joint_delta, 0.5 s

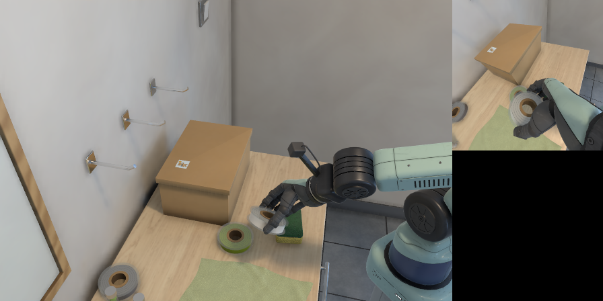R joints 94 -33 65 128 9 36 111, 383 -172 997, 69 -12 -72, -49 -80 -34, 83, tips 15 -1 124, 21 96 125, 4 96 125, -12 93 121, -27 90 109. Camera 763 318 1658, -39 -69 -61, -86 50 -1

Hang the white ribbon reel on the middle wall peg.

R271620165535600264319485t501520500i500489501m500495500r499498501l500503499
